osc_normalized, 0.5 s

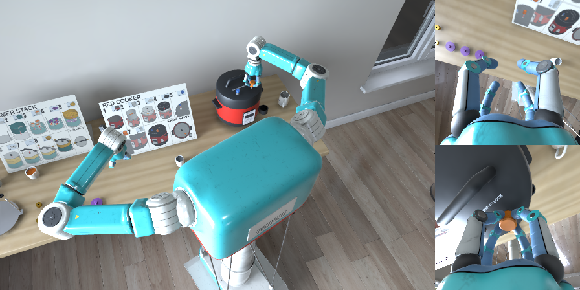R 508 -433 267, 1 0 -100, -100 4 -1, 20, tips 0 -16 123, 17 0 123, 0 18 122, -17 0 122. L 443 298 321, 42 1 -91, 66 -70 29, 48, tips 0 31 123, 30 0 123, 0 -31 123, -31 0 123. Base. Camera -376 372 1356, 49 -33 -80, -57 -82 -1

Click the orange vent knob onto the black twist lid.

[0.003, 0.003, -0.084, 0.000, 0.000, 0.000, 0.91, 0.000, 0.000, 0.000, 0.000, 0.000, 0.000, 0.000, 0.000, -0.006, 0.000, 0.000, 0.000, 0.000, 0.000, 0.000, 0.000, 0.000, 0.000, 0.24, 0.000, 0.000, 0.000, 0.000, 0.000, 0.000, 0.000, 0.000, 0.000, 0.000, 0.000, 0.000, 0.000, 0.000, 0.000]
